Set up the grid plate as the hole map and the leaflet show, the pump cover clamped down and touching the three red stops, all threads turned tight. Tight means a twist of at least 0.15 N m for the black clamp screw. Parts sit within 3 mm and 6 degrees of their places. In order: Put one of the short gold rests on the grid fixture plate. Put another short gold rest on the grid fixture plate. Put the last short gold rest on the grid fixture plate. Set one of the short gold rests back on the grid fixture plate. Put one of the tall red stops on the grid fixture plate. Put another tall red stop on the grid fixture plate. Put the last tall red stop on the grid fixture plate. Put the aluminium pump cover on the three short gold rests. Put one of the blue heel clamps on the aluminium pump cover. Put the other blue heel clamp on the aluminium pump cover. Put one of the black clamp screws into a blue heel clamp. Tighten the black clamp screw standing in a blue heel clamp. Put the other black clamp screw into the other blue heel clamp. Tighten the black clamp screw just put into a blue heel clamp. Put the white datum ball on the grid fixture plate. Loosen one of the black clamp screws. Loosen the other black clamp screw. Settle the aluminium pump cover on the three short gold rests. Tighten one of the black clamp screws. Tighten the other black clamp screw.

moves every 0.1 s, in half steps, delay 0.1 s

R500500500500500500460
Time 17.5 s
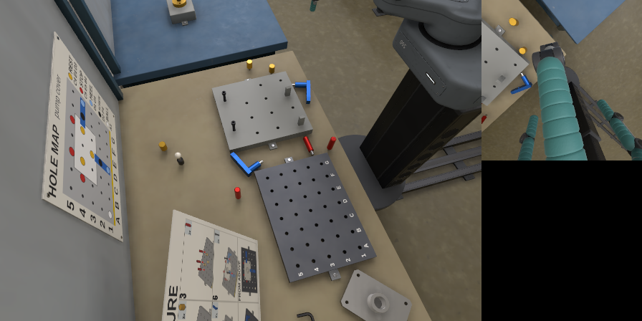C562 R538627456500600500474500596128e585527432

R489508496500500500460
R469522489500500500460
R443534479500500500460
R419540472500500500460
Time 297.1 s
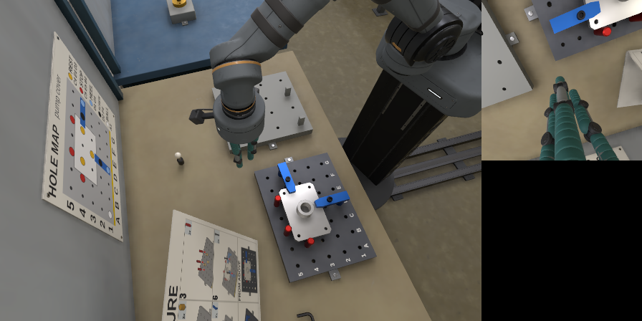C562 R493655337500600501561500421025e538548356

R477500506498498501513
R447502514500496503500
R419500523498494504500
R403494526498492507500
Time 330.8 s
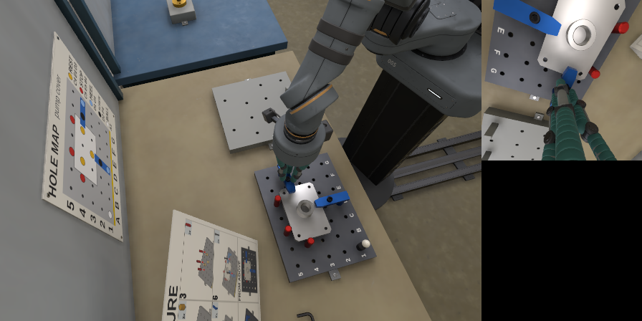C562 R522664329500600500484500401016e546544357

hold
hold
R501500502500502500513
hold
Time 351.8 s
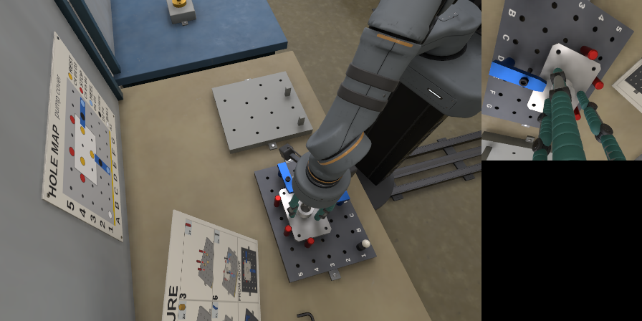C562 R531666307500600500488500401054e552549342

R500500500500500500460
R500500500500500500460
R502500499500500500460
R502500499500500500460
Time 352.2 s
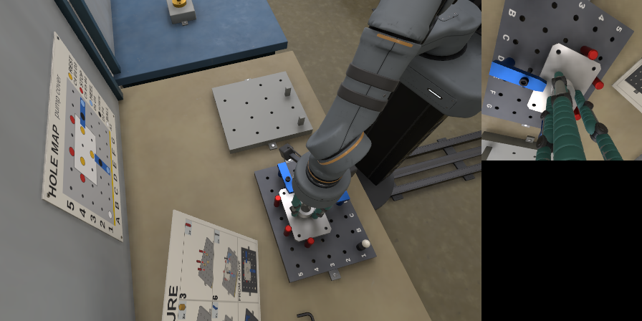C562 R531666307500600500488500401039e552549342

hold
R500500500
hold
hold
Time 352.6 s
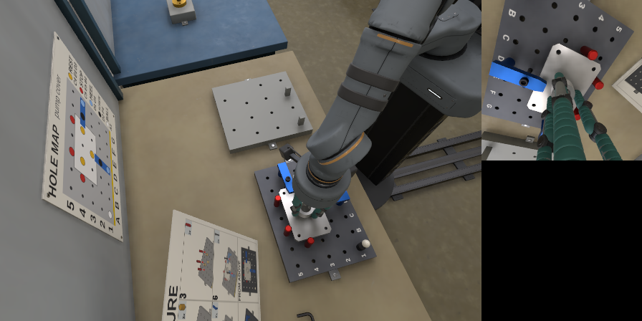C562 R531666307500600500488500401038e552549342

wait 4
R499500498
R499500498500498500500
hold
hold
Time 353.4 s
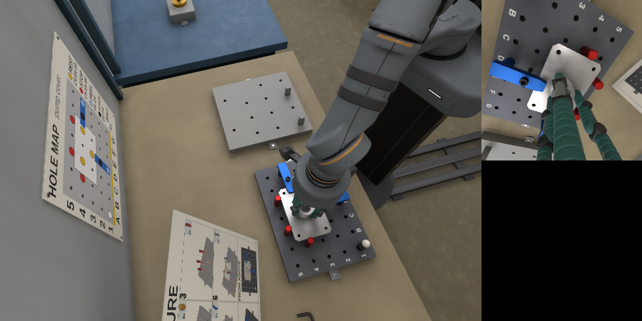C562 R531666307500600500489500401038e552549342

R499500498
hold
hold
hold
R497500500
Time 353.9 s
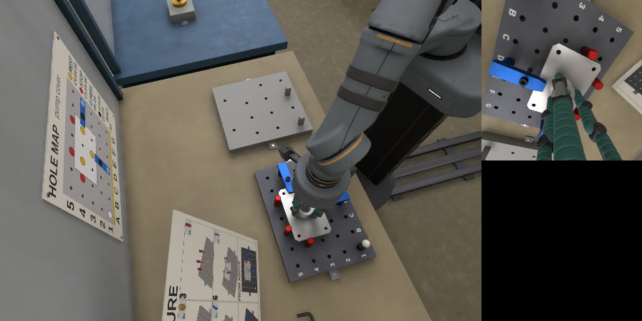C562 R531666307500600500489500401038e552549342

hold
R497500500
hold
hold
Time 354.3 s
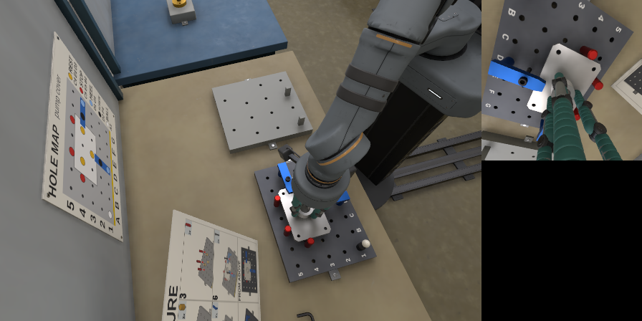C562 R531666307500600500489500401038e552549342

hold
R500500500500500500515
hold
hold
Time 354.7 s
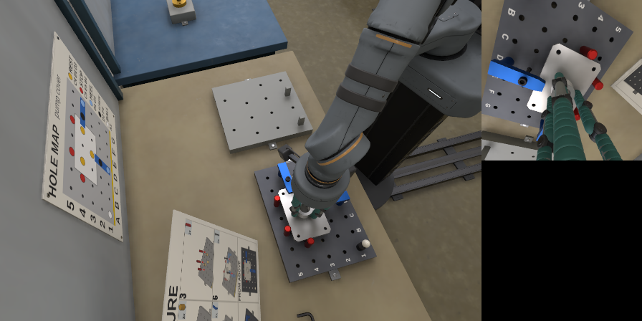C562 R530666307500600500489500401040e551549342

hold
hold
hold
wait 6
R500482500
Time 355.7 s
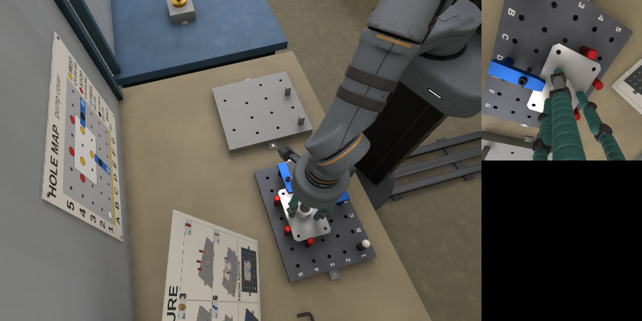C562 R531666307500600500489500401053e552549342

R500464500
R500456500
R501460502
R500476500
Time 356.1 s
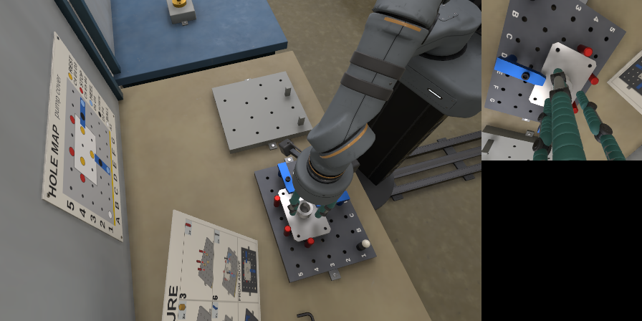C562 R530660307499600500489500401053e553546344

hold
hold
hold
R492500522500500500473
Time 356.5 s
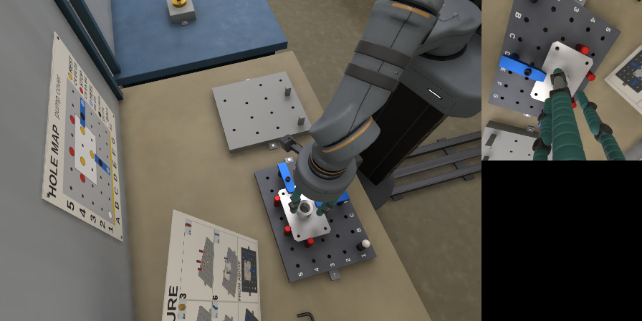C562 R530657307500600500489500401053e554545346

R482500548500502500500
R469498573500506500500
R463498583502506499500
R469508570502504499500
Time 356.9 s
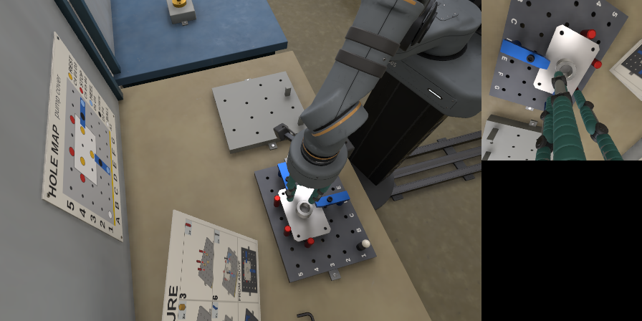C562 R527656316500600500487500401038e552543352

R480520546
R490516520500502500500
R497506505
hold
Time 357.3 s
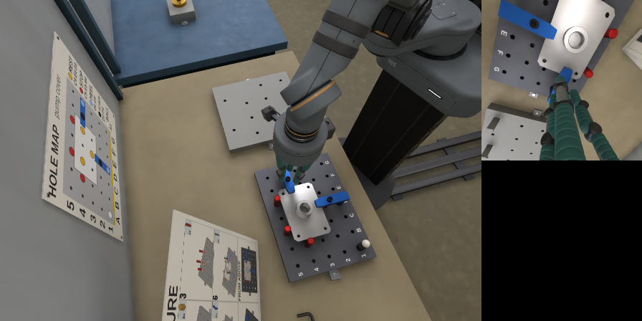C562 R522659326500600500485500401026e548542357

hold
R500512500
R502524499
R500526500
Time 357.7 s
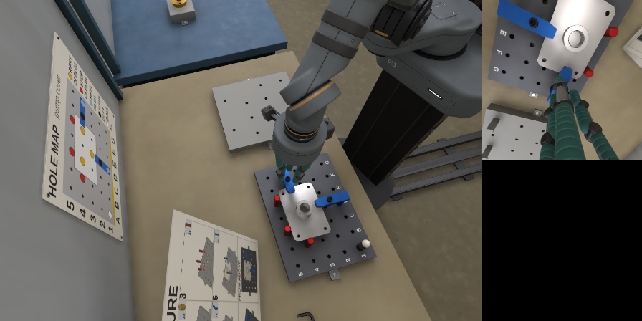C562 R522660327500600500485500401026e547543357

R500518500
R500508500
R500502500
hold
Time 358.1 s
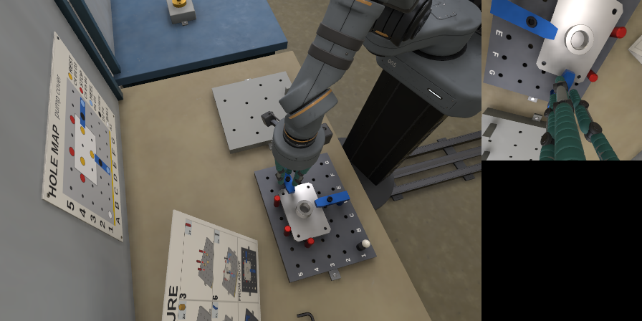C562 R522664327500600501484501401026e546545355

hold
R500500500501500502474
hold
hold
hold
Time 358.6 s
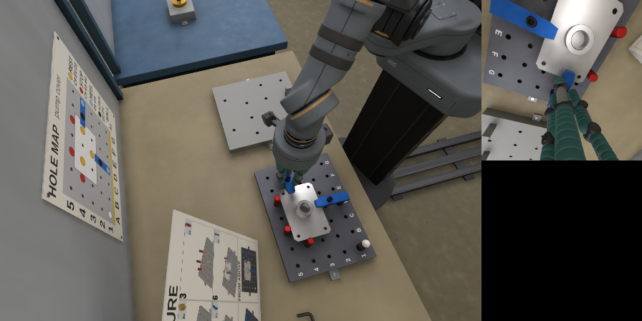C562 R522664327499600501485501401020e546545355

hold
hold
hold
hold
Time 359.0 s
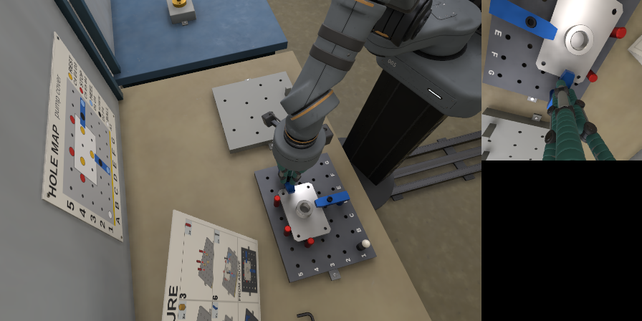C562 R522664327499600501485501401012e546545355

hold
hold
hold
hold
R500500500500526500500
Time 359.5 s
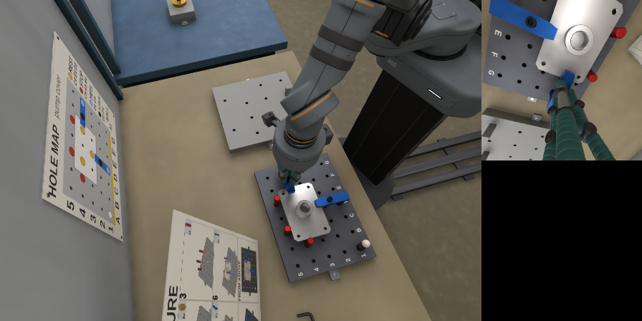C562 R522664327499600501485501401011e546545355

R500500500499570498500
R500500500499602498500
R500500500502614499500
R501500502502614499500
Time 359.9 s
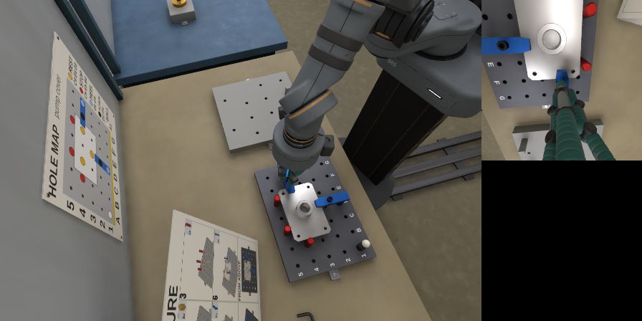C562 R522664327500600501435500424011e546545355

R501500502500614500500
R501500502500614500500
R500498500499616498500
R500498500499616498500
